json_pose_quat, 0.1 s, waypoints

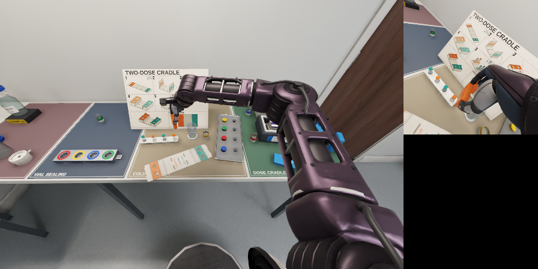R 601 -32 169, -3 21 -98, 99 12 0, 26, tips 13 11 104, 13 62 105, 5 38 53, -8 35 48, -18 35 43. Base. Camera 129 -24 550, 66 -18 -73, -26 -96 0
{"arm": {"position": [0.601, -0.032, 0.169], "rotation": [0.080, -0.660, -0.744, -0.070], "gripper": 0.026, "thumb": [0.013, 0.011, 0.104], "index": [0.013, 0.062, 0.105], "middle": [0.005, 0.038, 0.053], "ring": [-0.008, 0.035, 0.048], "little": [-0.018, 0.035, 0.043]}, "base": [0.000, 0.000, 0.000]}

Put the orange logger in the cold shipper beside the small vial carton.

{"arm": {"position": [0.605, -0.047, 0.173], "rotation": [0.082, -0.650, -0.752, -0.069], "gripper": 0.012, "thumb": [0.014, 0.029, 0.102], "index": [0.015, 0.045, 0.101], "ring": [-0.008, 0.035, 0.047]}, "base": [0.000, 0.000, -0.001]}
